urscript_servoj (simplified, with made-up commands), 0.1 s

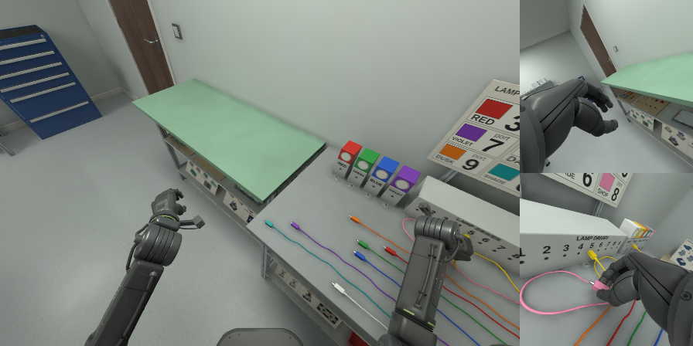R joints 1 7 33 106 -33 -81 73, 369 -543 926, 23 -21 -95, -23 -96 16, 8, tips 12 29 104, 19 49 105, 5 49 105, -9 36 47, -18 35 43. L joints -12 21 -13 134 -24 -65 60, 461 234 1015, 52 -2 -85, -76 -48 -45, 21, tips 12 -23 104, 19 -57 106, 6 -56 105, -9 -34 56, -18 -32 50. Torso joints 844. Base. Head 0 48. Camera 131 0 1513, 67 0 -74, 0 -100 0
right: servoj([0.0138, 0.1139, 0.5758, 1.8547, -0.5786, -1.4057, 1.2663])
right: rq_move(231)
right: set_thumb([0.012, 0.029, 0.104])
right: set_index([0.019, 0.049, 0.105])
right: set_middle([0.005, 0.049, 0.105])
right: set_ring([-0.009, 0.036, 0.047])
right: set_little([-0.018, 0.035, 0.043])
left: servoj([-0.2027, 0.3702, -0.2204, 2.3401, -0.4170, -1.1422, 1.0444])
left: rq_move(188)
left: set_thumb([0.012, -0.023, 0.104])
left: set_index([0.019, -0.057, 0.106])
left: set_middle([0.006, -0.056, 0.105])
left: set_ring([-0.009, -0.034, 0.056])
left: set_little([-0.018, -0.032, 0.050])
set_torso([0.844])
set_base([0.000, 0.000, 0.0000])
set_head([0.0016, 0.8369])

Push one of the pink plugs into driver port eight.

right: servoj([0.0818, 0.1556, 0.7637, 1.7561, -0.5739, -1.4228, 1.2624])
right: rq_move(255)
right: set_thumb([0.014, 0.051, 0.095])
right: set_index([0.018, 0.037, 0.100])
right: set_middle([0.004, 0.038, 0.100])
right: set_ring([-0.009, 0.036, 0.046])
right: set_little([-0.018, 0.034, 0.043])
left: servoj([-0.2015, 0.3696, -0.2210, 2.3390, -0.4175, -1.1428, 1.0441])
left: rq_move(187)
